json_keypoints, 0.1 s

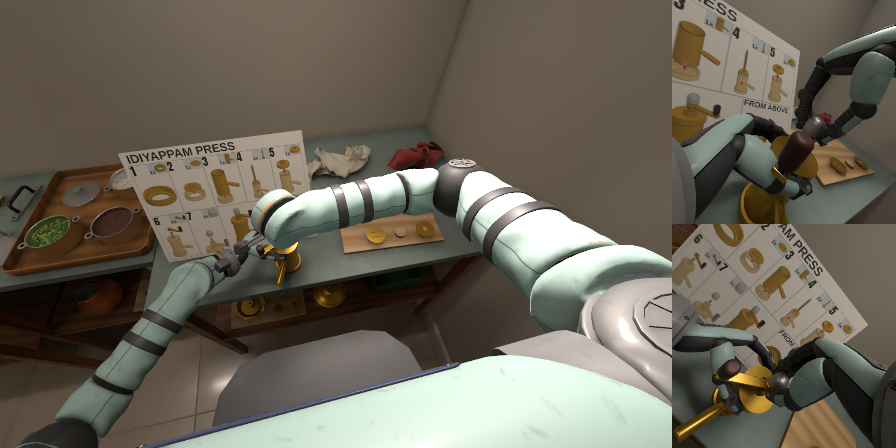R 409 33 164, -1 0 -100, 100 6 -1, 15, tips 13 23 104, 20 51 106, 5 51 105. L 411 42 113, -11 -93 -34, -99 12 0, 56, tips 13 -3 105, 20 -74 106, 5 -71 105. Base. Head -13 54. Camera 77 -14 662, 55 -13 -83, -22 -98 1
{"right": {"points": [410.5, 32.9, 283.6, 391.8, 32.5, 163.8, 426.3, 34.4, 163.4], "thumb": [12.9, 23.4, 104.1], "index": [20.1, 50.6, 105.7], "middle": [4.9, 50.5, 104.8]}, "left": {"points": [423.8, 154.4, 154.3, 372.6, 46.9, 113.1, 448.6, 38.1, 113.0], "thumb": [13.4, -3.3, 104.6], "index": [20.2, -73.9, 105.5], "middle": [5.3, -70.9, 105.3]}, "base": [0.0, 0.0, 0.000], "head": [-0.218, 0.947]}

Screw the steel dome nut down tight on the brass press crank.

{"right": {"points": [408.1, 34.9, 284.2, 398.6, 36.3, 164.1, 418.2, 31.5, 164.2], "thumb": [14.7, 33.3, 101.8], "index": [18.9, 43.7, 103.3], "middle": [4.8, 46.7, 103.2]}, "left": {"points": [423.6, 153.5, 154.0, 379.9, 45.2, 112.6, 441.4, 38.1, 112.6], "thumb": [13.5, -19.7, 104.2], "index": [18.7, -62.2, 105.2], "middle": [5.5, -65.2, 105.0]}, "base": [0.1, 0.0, 0.000]}
